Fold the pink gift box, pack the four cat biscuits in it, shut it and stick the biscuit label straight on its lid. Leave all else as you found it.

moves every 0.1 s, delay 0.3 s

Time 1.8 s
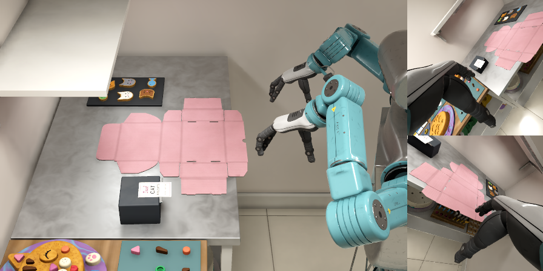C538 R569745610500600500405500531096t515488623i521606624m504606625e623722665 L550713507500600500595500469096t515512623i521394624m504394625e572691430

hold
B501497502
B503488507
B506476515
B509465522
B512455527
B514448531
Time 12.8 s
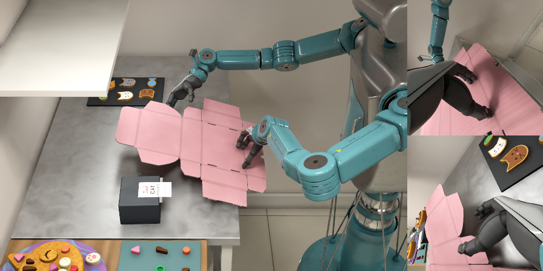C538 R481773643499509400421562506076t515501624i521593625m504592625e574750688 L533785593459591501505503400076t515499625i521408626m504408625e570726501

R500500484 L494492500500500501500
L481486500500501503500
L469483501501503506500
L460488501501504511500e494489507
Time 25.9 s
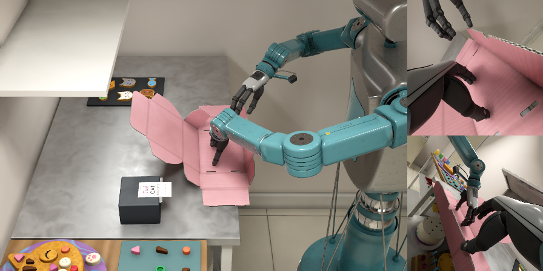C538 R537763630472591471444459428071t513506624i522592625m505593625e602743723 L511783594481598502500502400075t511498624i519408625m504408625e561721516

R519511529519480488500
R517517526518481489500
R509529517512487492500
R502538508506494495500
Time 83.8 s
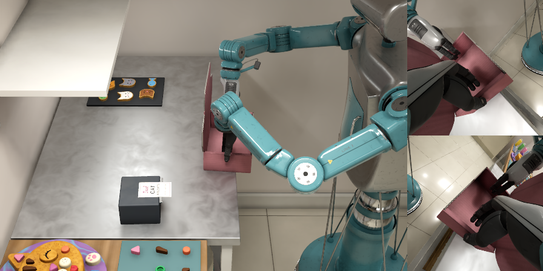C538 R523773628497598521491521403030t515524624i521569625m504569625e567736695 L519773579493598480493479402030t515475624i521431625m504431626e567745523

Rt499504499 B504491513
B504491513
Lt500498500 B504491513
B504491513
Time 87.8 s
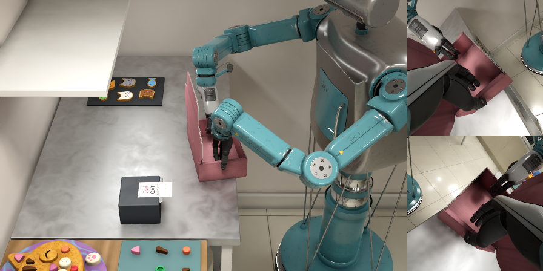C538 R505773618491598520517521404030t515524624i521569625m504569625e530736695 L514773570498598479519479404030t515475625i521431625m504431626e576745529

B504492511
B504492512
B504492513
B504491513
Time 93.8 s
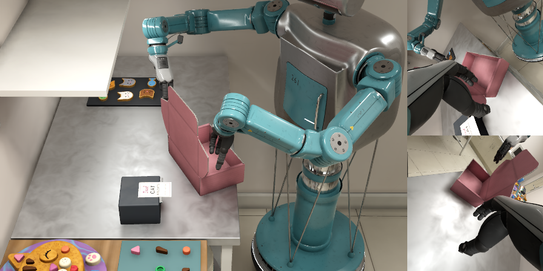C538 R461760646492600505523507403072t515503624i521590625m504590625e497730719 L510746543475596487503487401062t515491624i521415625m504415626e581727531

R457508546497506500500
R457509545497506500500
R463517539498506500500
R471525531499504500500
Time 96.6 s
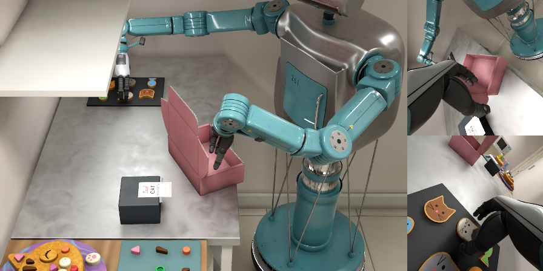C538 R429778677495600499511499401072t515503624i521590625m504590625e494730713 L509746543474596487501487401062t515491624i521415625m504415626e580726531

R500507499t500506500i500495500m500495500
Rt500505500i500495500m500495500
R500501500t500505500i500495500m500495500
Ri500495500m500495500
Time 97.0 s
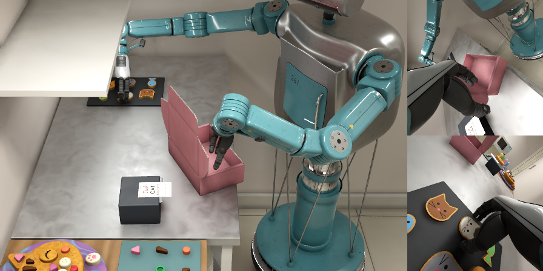C538 R429781677495600499511499401061t515509624i521585625m504586625e494731712 L509746543474596487501487401062t515491624i521415625m504415626e580726531

Rt500504500i500495500m500495500
Rt500499500i500495500m500495500
Rt500502500i500499500m501500500
Rt500507500i500498500
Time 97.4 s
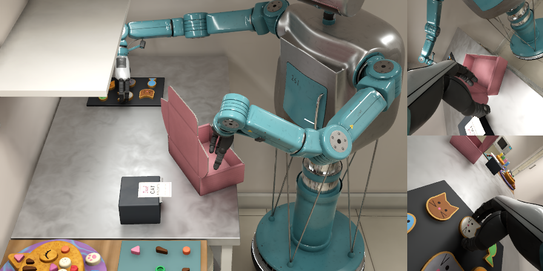C538 R429782677495600499511499401051t515513624i521580625m504579625e494731712 L509746543474596487501487401062t515491624i521415625m504415626e580726531

Rt501512499i500496499m500499499
Rt501512499i500495499m500497499
R500500500i500493499m500495499
R500496500
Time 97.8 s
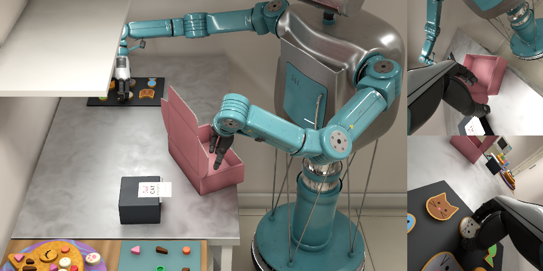C538 R429782677495600499511499401050t515514624i521579625m505579625e494731712 L509746543474596487501487401062t515491624i521415625m504415626e580726531

R500491500
R500484500
R500481500
R500487500
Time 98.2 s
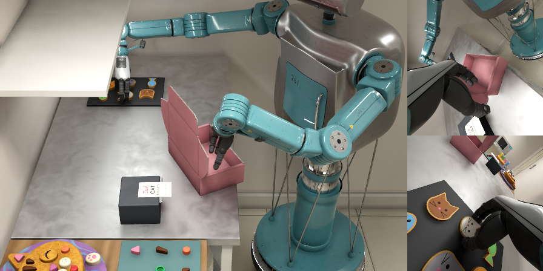C538 R429781677495600499511500401049t515515624i521579625m504578625e494731713 L509746543474596487501487401062t515491624i521415625m504415626e580726531

hold
hold
hold
R502480497
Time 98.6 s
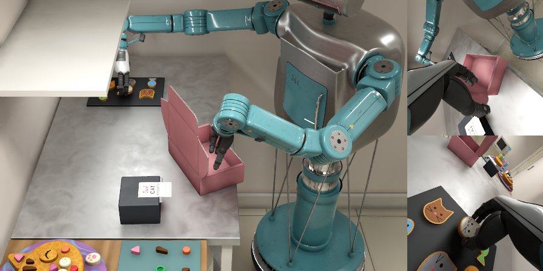C538 R429775677495600499511500401049t515515624i521579625m504578625e494729714 L509746543474596487501487401062t515491624i521415625m504415626e580726531

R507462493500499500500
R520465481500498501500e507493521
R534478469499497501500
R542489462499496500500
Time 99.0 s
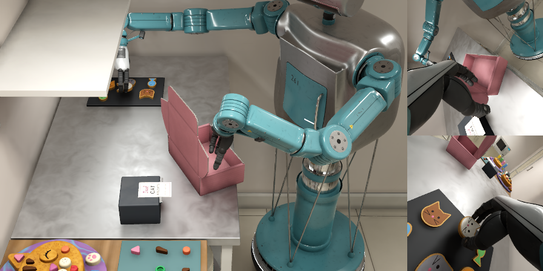C538 R431767675495600499512499401049t515515624i521579625m504578625e494727715 L509746543474596487501487401062t515491624i521415625m504415626e580726531

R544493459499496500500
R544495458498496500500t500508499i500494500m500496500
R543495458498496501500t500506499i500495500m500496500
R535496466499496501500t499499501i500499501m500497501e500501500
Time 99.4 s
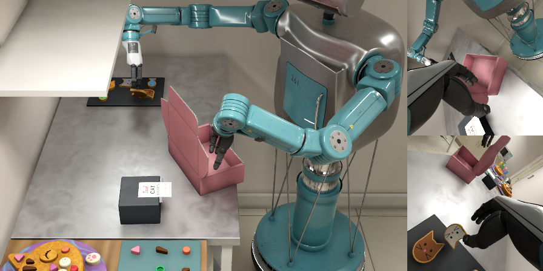C538 R447760660493600498517500401035t516523623i521573624m504575624e498728724 L509746543474596487501487401062t515491624i521415625m504415626e580726531

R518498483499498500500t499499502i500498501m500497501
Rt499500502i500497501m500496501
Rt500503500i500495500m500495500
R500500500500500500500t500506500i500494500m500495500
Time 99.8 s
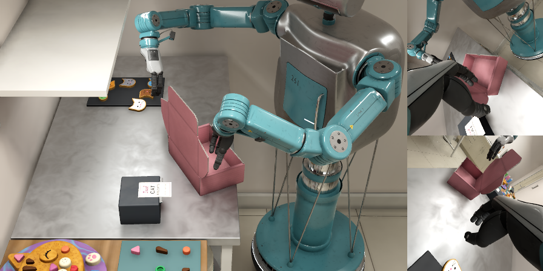C538 R461758647492600497522499402029t515526624i521569625m504571625e499729725 L509746542474596487501487401062t515491624i521415625m504415626e580727531

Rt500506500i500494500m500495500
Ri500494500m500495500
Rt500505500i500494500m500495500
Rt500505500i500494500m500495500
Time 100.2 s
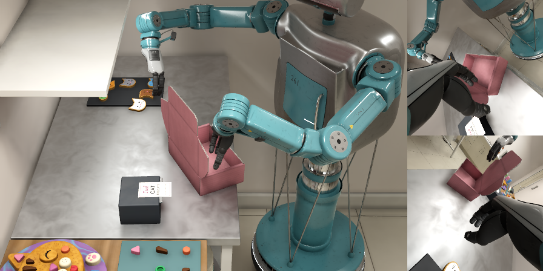C538 R461758647492600497521498402016t515532625i521562626m504564625e499729725 L509746543474596487501487401062t515491624i521415625m504415626e580727531

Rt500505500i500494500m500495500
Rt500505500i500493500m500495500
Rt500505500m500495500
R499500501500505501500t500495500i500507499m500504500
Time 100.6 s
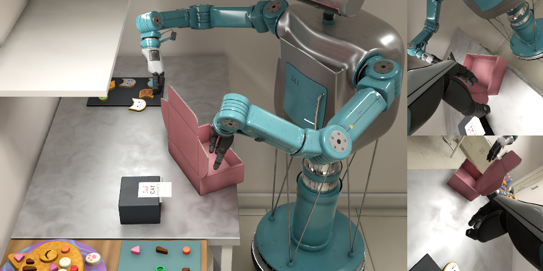C538 R461758647492600496521498402006t515536625i521556626m504559626e499729725 L509746543474596487501487401062t515491624i521415625m504415626e580727531

R495502504501515501500t500488499i500514500m500511499
R492503506502523502500t500483499i500519499m500512499
R491503507502528503500t500481500i500519500m500514500
R491503507502531503500t500481500i500519500m500516501
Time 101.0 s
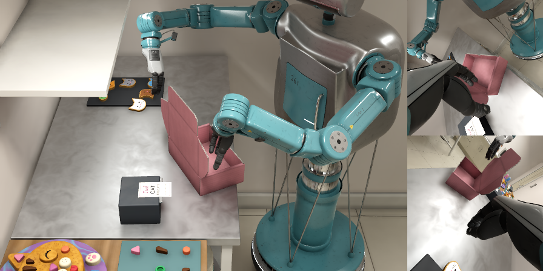C538 R460759648491600498512499401009t515534625i521558626m504560625e500728727 L509746543474596487501487401062t515491624i521415625m504415626e580727531

R490504507502531503500t500481500i500519500m500517501
R490504507502531503500t500485500i500515500m500518500
R490503507502532502500
R490503507502532502500
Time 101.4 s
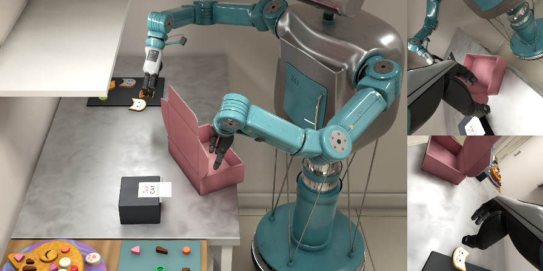C538 R456760651487599506468502405054t515512625i521583626m504579626e503727732 L509746543474596487501487401062t515491624i521415625m504415626e580727531

R489503507502531503500
R489503507502531503500
R490503507502531503500
R490504507502532503500
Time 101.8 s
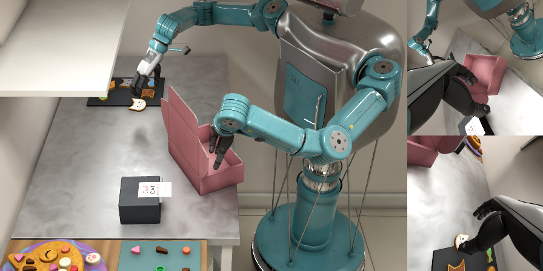C538 R451762655489598516425502434074t515502625i521591626m504591625e502728730 L509746543474596487501487401062t515491624i521415625m504415626e580727531

R489504507502532503500
R489504507503531503500e490504477
R489504508503531503500
R490510507502529503500
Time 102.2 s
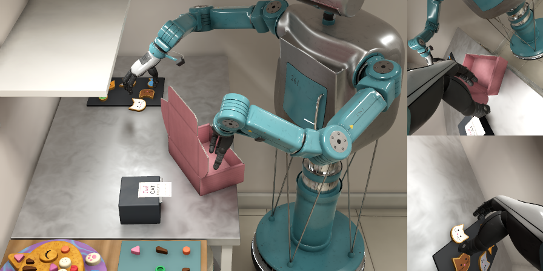C538 R447763658493597522405500470074t515502625i521591626m504591625e498731722 L509746543474596487501487401062t515491624i521415625m504415626e580727531

R491522506502524502500
R494529504502516501500
R498527502501508501500
R500519500
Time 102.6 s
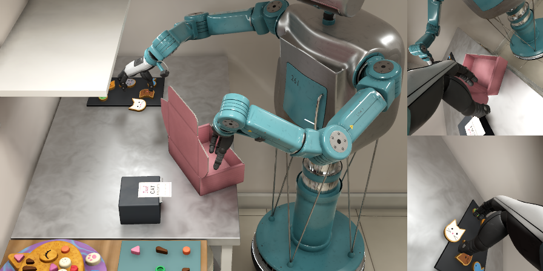C538 R443768661500597526401497512074t515502625i521591626m504591625e495734713 L509746543474596487501487401062t515491624i521415625m504415626e580727531

hold
R500502500
hold
hold
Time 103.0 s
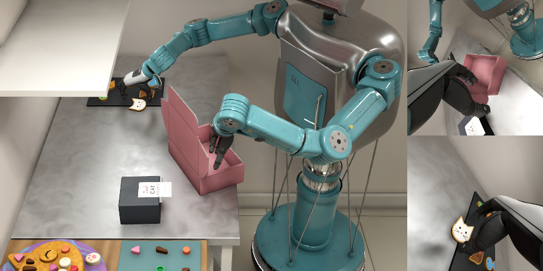C538 R442776662501596527402496519074t515502625i521591626m504591625e496738711 L509746543474596487501487401062t515491624i521415625m504415626e580727531

R501511500500499500500t500504500i500497500m500495500
R502521500
R501518500500499500500t500504500i500497500m500495500
R500510499t500504500i500497500m500495500
Rt500504500i500497500m500495500
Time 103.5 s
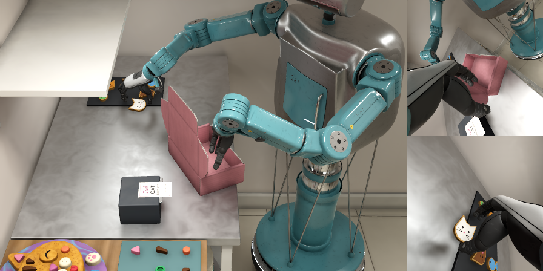C538 R443781662501596527402496518068t515505625i521589626m504588625e497739711 L509746543474596487501487401062t515491624i521415625m504415626e580727531

Rt500504500i501496500m500495500
Rt500504500m500495500
Rt500504500i501496500m500495500
Rt499504500i500495500m500498500
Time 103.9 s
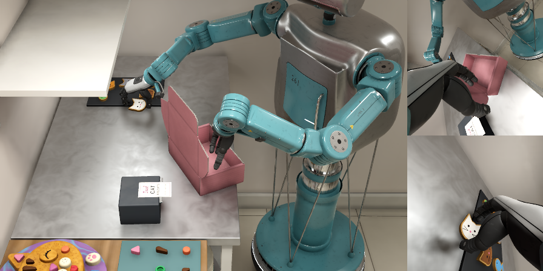C538 R443782661500596527402495517061t516509625i520587625m504582625e497740711 L509746543474596487501487401062t515491624i521415625m504415626e580727531

Rt499499500m500501500
Ri500495500
Ri501495500
Ri501495500
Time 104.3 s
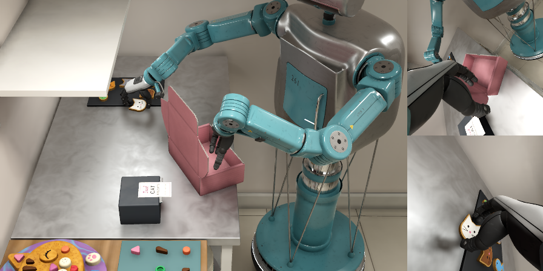C538 R442782661500596527402495517057t515511625i521585625m504580626e497740711 L509746543474596487501487401062t515491624i521415625m504415626e580727531

R501502501i500495500
R500497501i500495500
R500492500i500499500
R500485500t500505500i500498500m500498500
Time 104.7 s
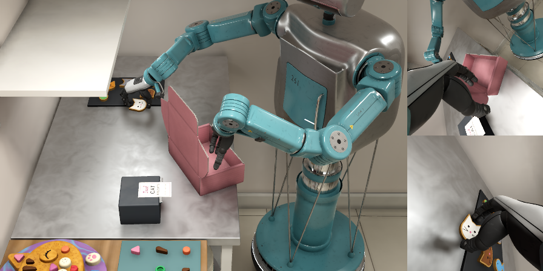C538 R443783662500596527402495517056t515509625i521580625m504581625e497740711 L509746543474596487501487401062t515491624i521415625m504415626e580727531

R500481500t501510499i500496499m500497499
R500487500t501512499i500494499m500497499
R500495500
Rt501511499i499492499m500495499
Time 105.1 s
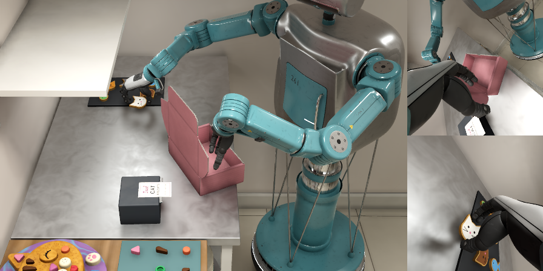C538 R443777662501596527402496517054t515511624i521579625m504580625e496739711 L509746543474596487501487401062t515491624i521415625m504415626e580727531

hold
R500496499
R503479497500497500500m500496500e497489502
R507463494499492500500
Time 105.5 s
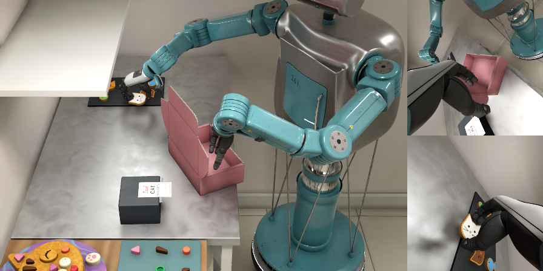C538 R443776662501596527402496517053t515512624i521579625m504579625e496738711 L509746543474596487501487401062t515491624i521415625m504415626e580727531

R516466487499483499500
R525479479499474498500
R529489475498469497500
R529493474498468497500
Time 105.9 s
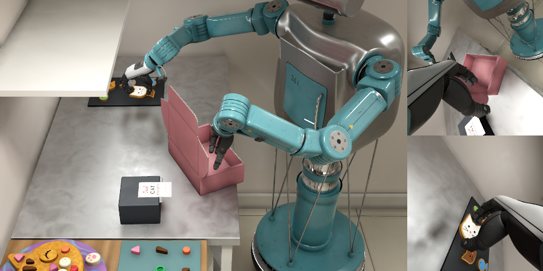C538 R446764659497597526400496504052t515512624i521579625m504579625e495733713 L509746543474596487501487401062t515491624i521415625m504415626e580726531

R529494475498468497500
R529495475498468498500t499511499
R529495475498468498500e502495508
R529495475498468497500
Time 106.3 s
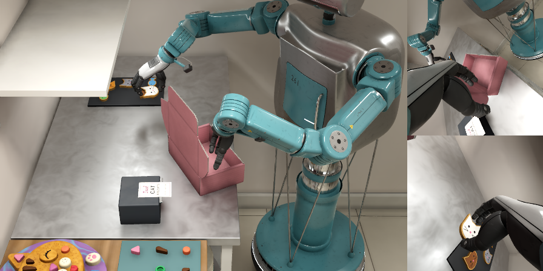C538 R458760648490597521409499459052t515512624i521579625m504579625e497732718 L509746543474596487501487401062t515491624i521415625m504415626e580727531

R528494475498468497500
R528494473498469497500
R530495467498469497500
R530496461498469497500
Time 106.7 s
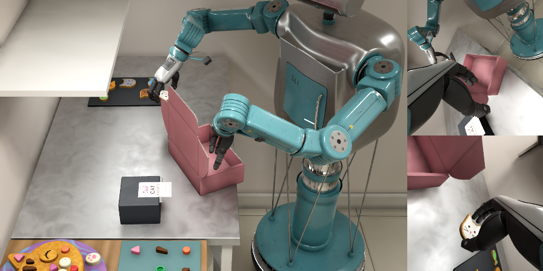C538 R471758637485598512438500421052t514512624i521579625m504579625e497731720 L509746543474596487501487401062t515491624i521415625m504415626e580727531

R528498453498472498500
R526500447498476498500
R525500444498479498500
R524501443499481499500e494502448
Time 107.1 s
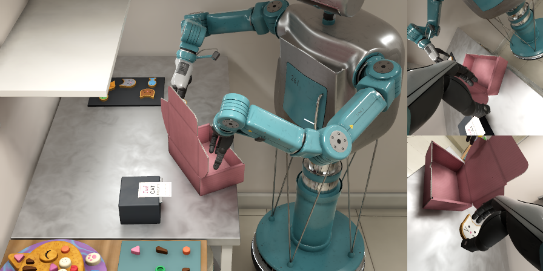C538 R485757617485599502483499401052t514512624i521579625m504579625e494733710 L509746543474596487501487401062t515491624i521415625m504415626e580727531

R524501443499481499500
R524502443499481499500
R522505444498482499500
R516511446498483499500
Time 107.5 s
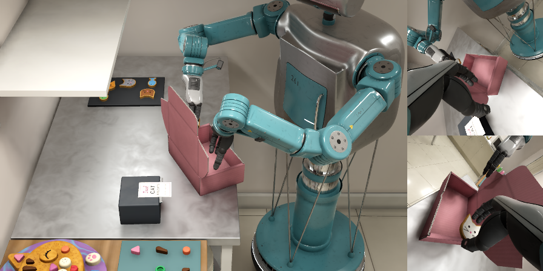C538 R495757595487599497509498400052t514512624i521579625m504579625e492734687 L509746543474596487501487401062t515491624i521415625m504415626e580727531

R502528458499488499500
R490543472499495500500
R488547487499499500500t502511499
R492542496
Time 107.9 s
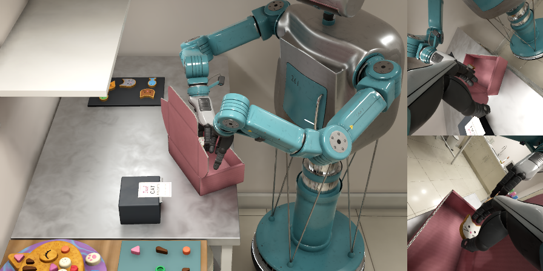C538 R501763573490599493533497406052t514512624i521579625m504579625e497736666 L509746542474596487501487401062t515491624i521415625m504415626e580727531

R496532500
R498522501
R499511501
hold
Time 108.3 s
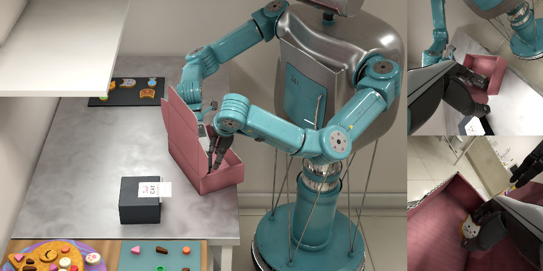C538 R498780569490599492534496406052t515512624i521579625m504579625e500743664 L509746543474596487501487401062t515491624i521415625m504415626e580727531

R500501500
hold
Rt500508500i500494500m500497500
Rt500503500i500498500m500499500
R500500501t500499500i500501500m500501500
Rt500499500i500501500m500501500
